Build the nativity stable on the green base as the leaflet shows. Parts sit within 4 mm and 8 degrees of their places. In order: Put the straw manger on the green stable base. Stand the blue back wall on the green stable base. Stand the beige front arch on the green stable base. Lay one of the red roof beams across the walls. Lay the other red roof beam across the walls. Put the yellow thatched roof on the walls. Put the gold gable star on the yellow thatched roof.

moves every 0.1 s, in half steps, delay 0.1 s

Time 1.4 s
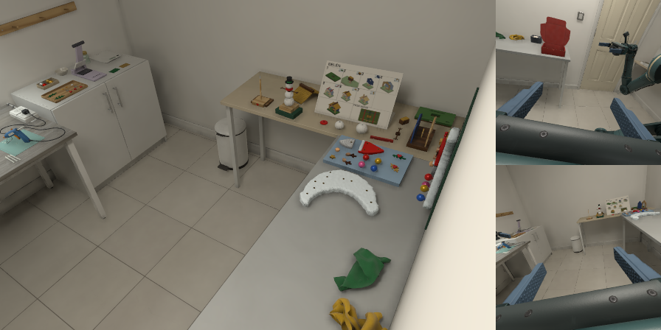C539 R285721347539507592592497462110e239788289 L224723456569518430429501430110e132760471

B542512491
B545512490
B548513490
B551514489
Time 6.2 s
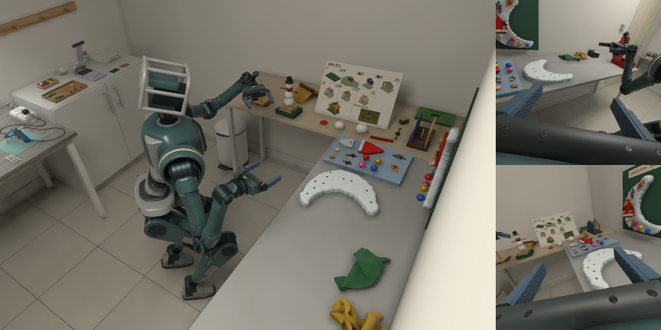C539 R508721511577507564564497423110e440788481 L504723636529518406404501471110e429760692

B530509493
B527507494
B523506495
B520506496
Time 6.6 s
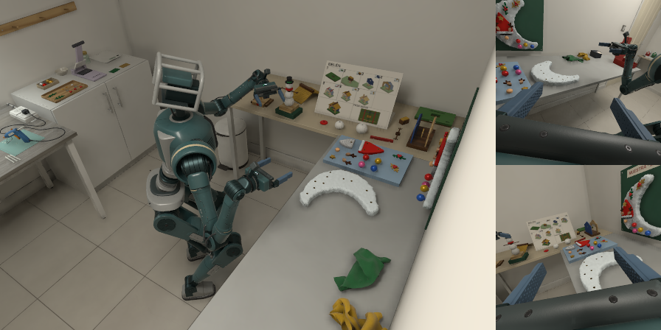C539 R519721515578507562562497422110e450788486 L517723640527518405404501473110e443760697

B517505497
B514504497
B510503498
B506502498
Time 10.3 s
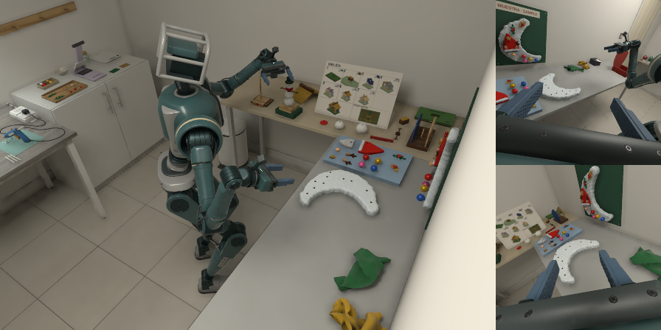C539 R521704481584537540541505409065e449753476 L526697643525518405403501474110e453733701

R487526390491520527500e443448451
R484526389490520525500e455450460
R484526389490520525500e463450464
R484526389491522527500e470448467
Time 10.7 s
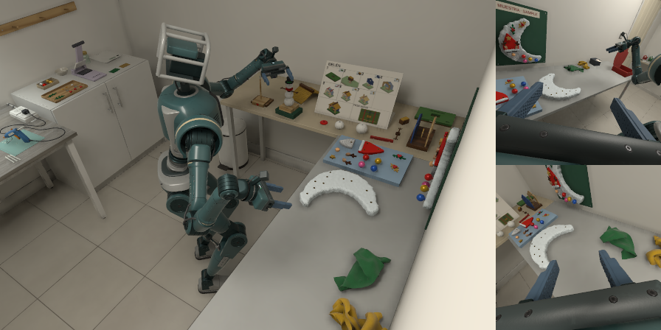C539 R517710457580555525527505404065e439743467 L526697643525518405403501474110e453733701

R485524391491522527500e481450470
R484524392490520525500
R484524396492518524500
R485522405492518521500
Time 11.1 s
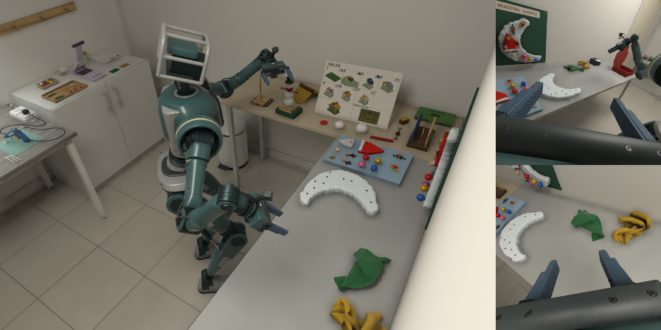C539 R514715435570570511512503401065e435733461 L526697643525518405403501474110e453733701

R486516426492514517500
R491510452493510511500
R497506476
R499502491
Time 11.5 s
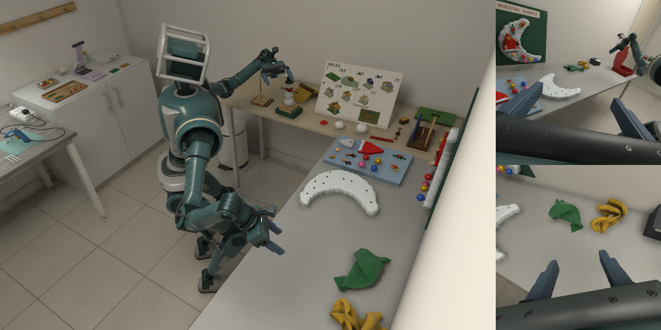C539 R511717421563578502504500400065e436726458 L526697643525518405403501474110e453733701

hold
R500500500
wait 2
B503499504
B511497515
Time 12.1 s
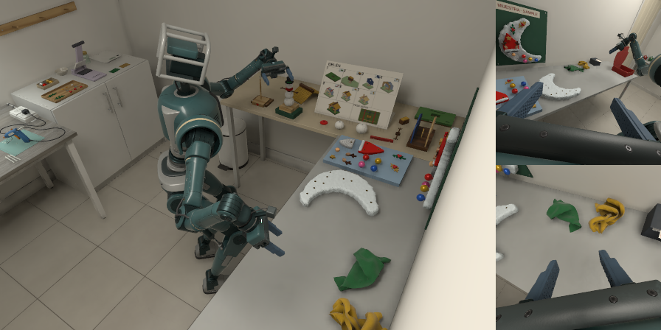C539 R511718421563578502503500400065e436726457 L526697643525518405403501474110e453733701

B524494531
B536491548
B546489560
B552489569
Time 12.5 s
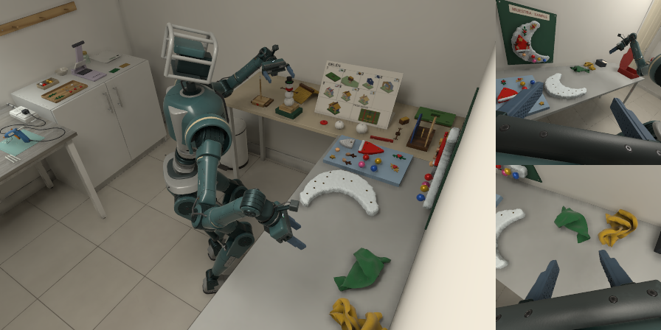C539 R533718428563577507511500401065e455726459 L529696651533518407406502467110e452733703

B556488572
B555488572
B550489566
B542491556
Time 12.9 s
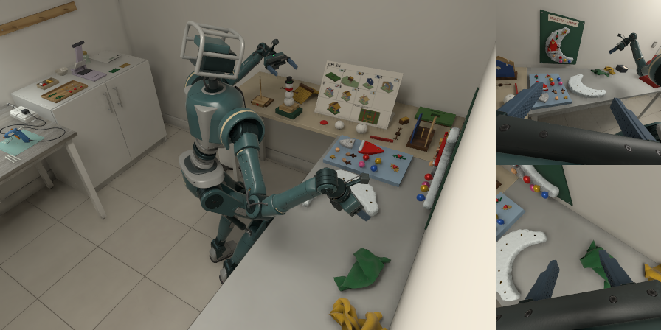C539 R585718455560578520531500405065e503726469 L537697673551518416414501448110e450733708

B532493543
B521495528
hold
B501500502
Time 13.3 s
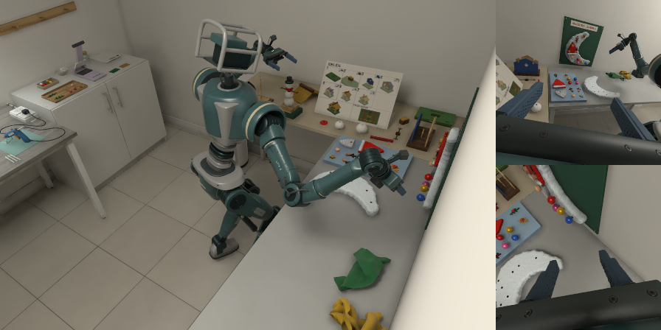C539 R615718479557578527544500410065e532726481 L539697688562518424422501437110e448733711

B500500501
B502499503
B504499505
B505499506
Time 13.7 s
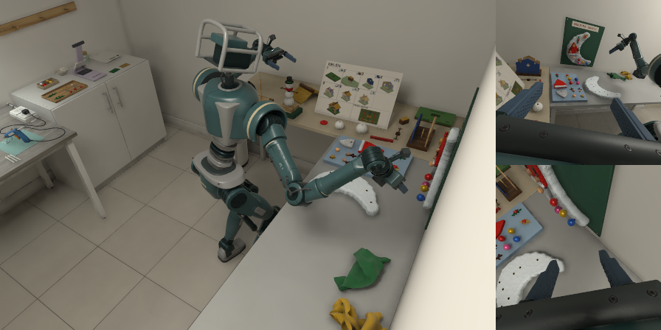C539 R616718480557578528544500410065e533726482 L538696688562518424423501437110e448733711

B506498508
B507498509
B508498510
B508498511
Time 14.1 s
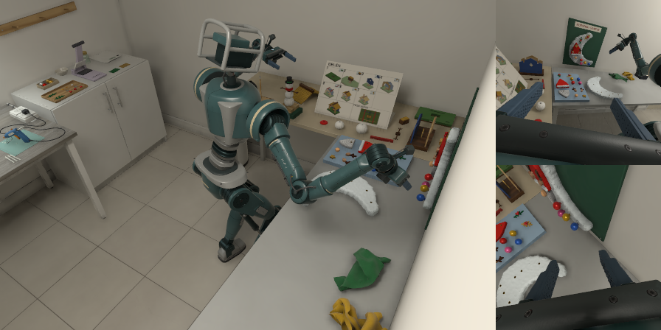C539 R621718484556578529546500411065e537726484 L538696690564518425424501435110e447733711

B509497511
B509497512
B510497513
B510497514
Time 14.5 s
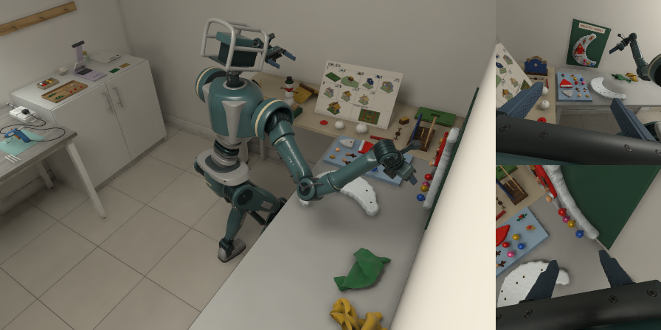C539 R628718490555578531549500413065e544726488 L538696694566518427426501433110e447733712

B510497514
B511497514
B511498514
B511497515
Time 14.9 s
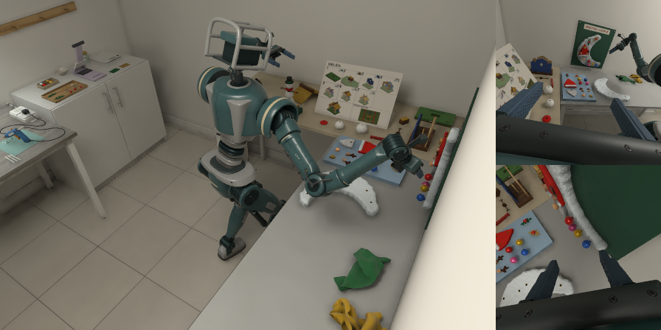C539 R636718498554578533552500415065e552726493 L538696698569518430429501430110e446733713

B510497514
B510497514
B510498513
B510498513
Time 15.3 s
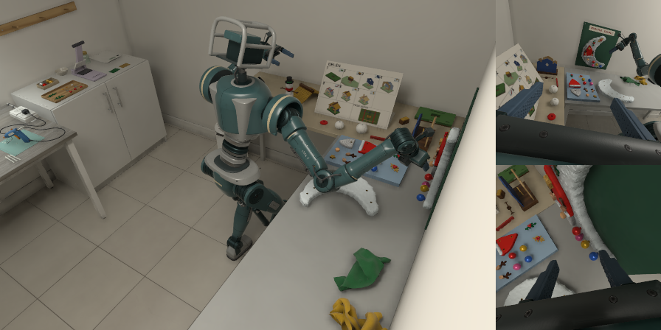C539 R644718507552578535556500417065e561726498 L538696703572518433432501427110e445733713

B510497512
B509497512
B508498511
B507498510
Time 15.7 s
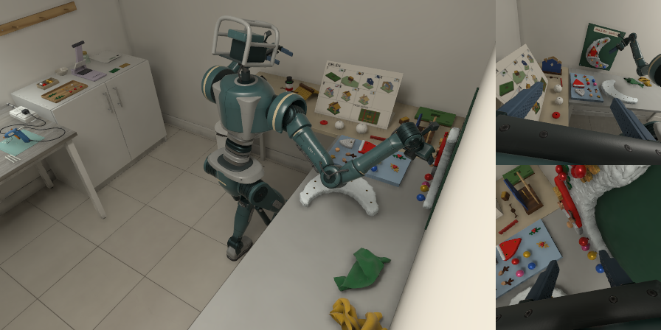C539 R650718515551578537559500419065e568726503 L538697707574518436434501424110e445733714

B506498508
B505498507
B505499506
B504499505
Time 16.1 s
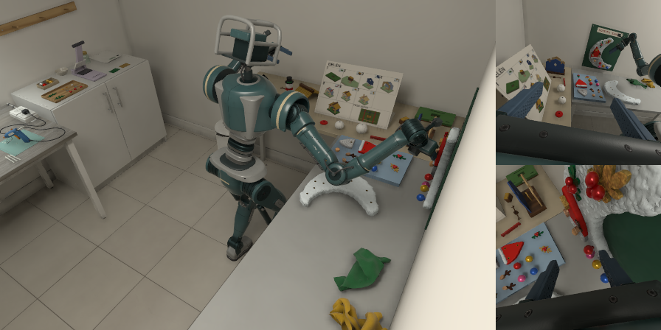C539 R655718521550578538561500421065e572726507 L537697710576518438436501423110e444733715

B502500503
hold
B501500501
hold
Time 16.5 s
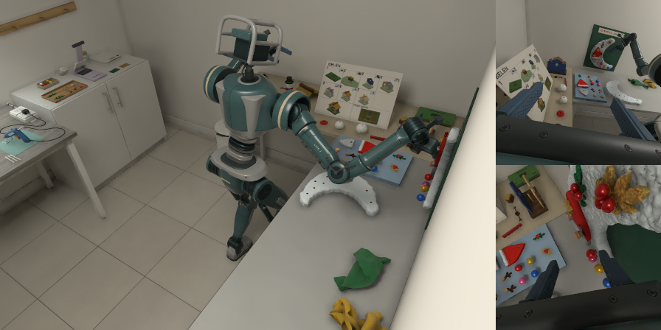C539 R656718523550578539562500421065e574726508 L537697711577518438437501422110e444733715

B502499503
B503499504
B504499505
B504499505
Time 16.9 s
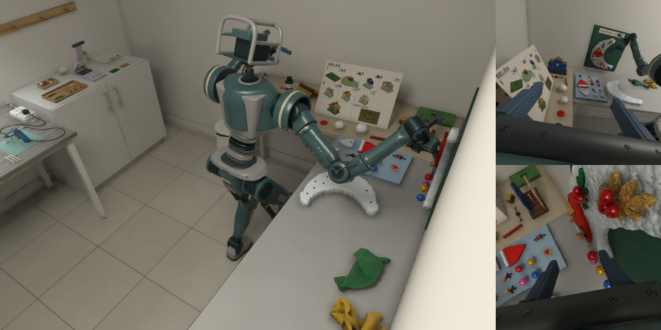C539 R658718525550578539562500422065e576726509 L537696712577518439438501422110e444733715

B504499506
B505499507
B505499507
B505498506
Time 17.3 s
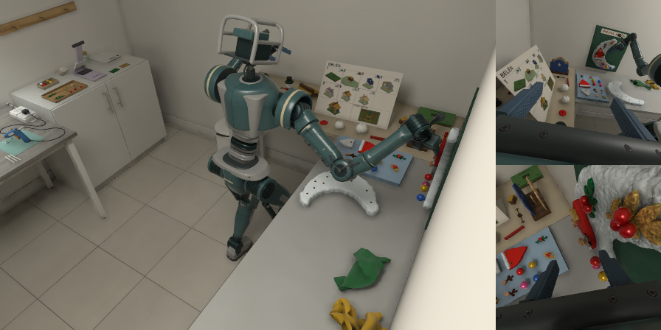C539 R660718529549578540564500423065e579726512 L536696714578518440439501421110e443733715

B504498505
B504499505
B503500504
B502500503
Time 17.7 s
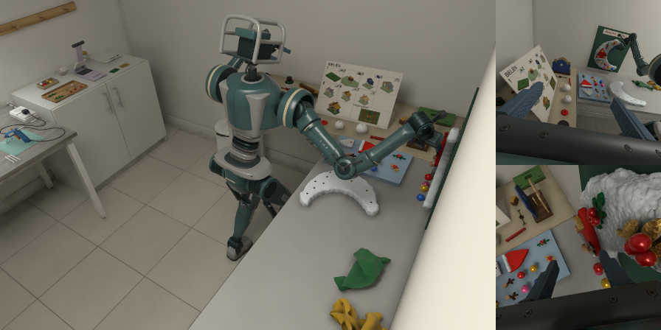C539 R663718533548578541565500424065e582726515 L536696715579518442440501420110e443733715

hold
hold
hold
hold
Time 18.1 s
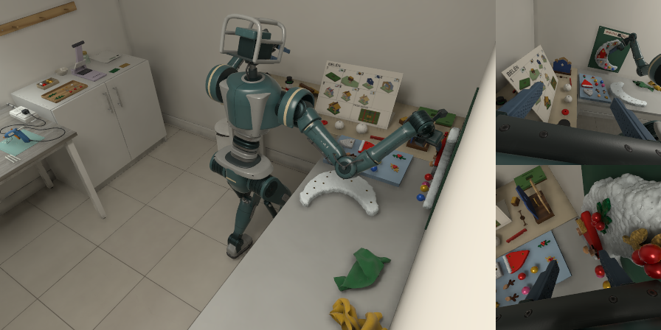C539 R664718534548578541565500424065e582726515 L536697716579518442441501419110e443733716

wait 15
B500501500
B500506502
B500515505
B500523508
B500528510
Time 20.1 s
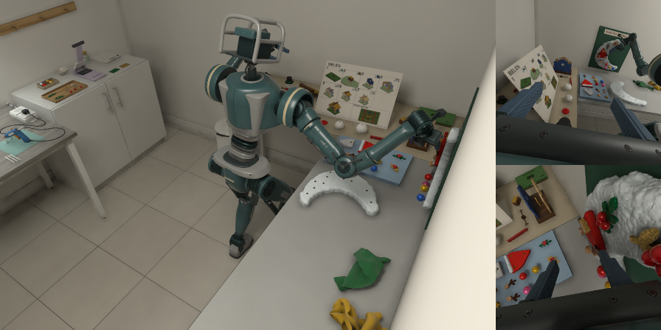C539 R663718536548578542566500425065e581726518 L534696718580518442441501419110e440733717

B500530510
B501527509
B501521508
B500512505
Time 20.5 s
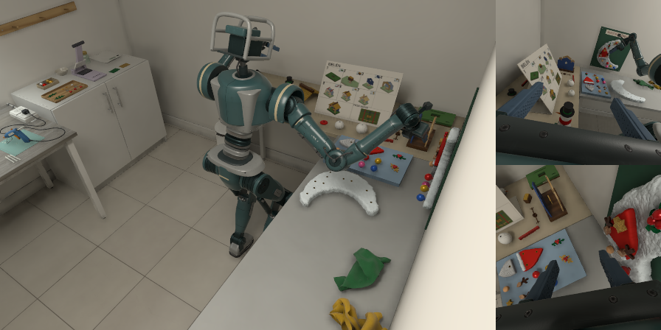C539 R655718549547578543568500426065e574726528 L521696727581518445444501417110e428733723

B502503504
B509494512
B520487526
B531481542
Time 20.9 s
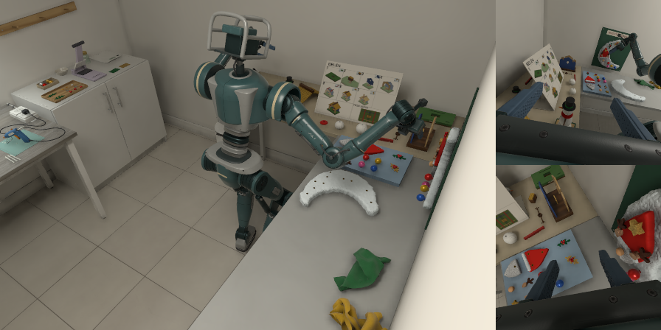C539 R655717555546577544569500428065e575726532 L517696730582518446445502416110e424733725

B540476554
B548472564
B553470570
B557469574
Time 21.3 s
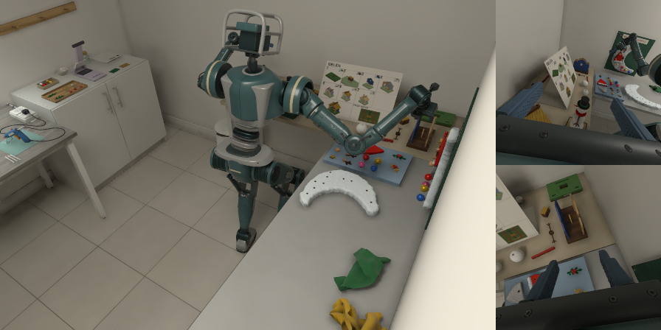C539 R678718589539577550579500439065e602726554 L517696742589518459458502409110e425733723

B556469574
B553470570
B547473563
B539477553
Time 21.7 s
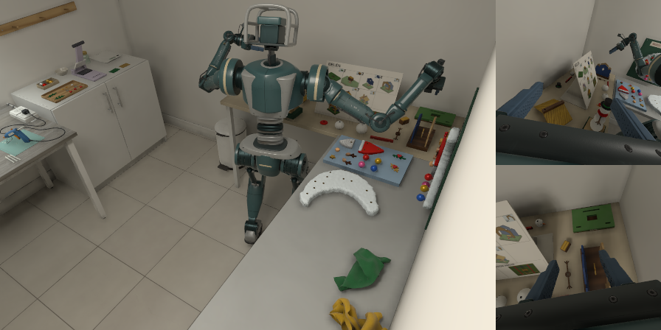C539 R703718643527578557590500457065e636726594 L513697759596518479478501402110e427733721

B530482541
B519488526
B508495511
hold
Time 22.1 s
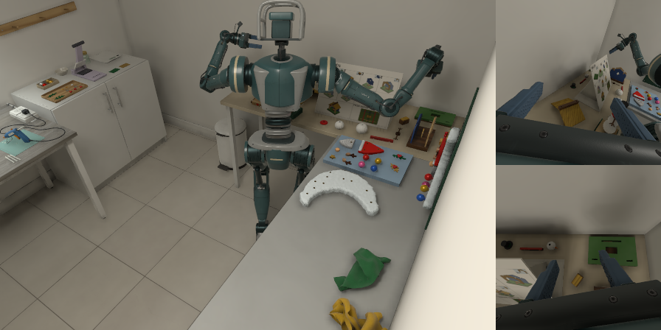C539 R712718678520578559595500468065e651726620 L509697769598518491490501400110e429733720

hold
hold
hold
hold
